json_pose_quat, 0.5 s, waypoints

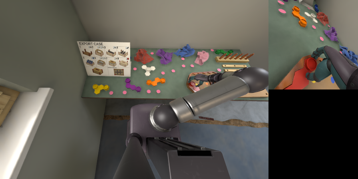R 403 -405 46, -3 1 -100, 69 73 -1, 57, tips 15 9 124, 24 82 125, 6 81 125, -10 41 61, -22 39 57. Base. Camera 1 151 798, 41 0 -91, 0 -100 0
{"arm": {"position": [0.403, -0.405, 0.046], "rotation": [0.017, -0.369, -0.929, -0.001], "gripper": 0.057, "thumb": [0.015, 0.009, 0.124], "index": [0.024, 0.082, 0.125], "middle": [0.006, 0.081, 0.125], "ring": [-0.010, 0.041, 0.061], "little": [-0.022, 0.039, 0.057]}, "base": [0.000, 0.000, 0.000]}

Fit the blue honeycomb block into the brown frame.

{"arm": {"position": [0.418, -0.380, 0.202], "rotation": [-0.004, -0.320, -0.947, 0.003], "gripper": 0.054, "thumb": [0.015, 0.012, 0.124], "ring": [-0.010, 0.040, 0.066], "little": [-0.021, 0.039, 0.060]}}
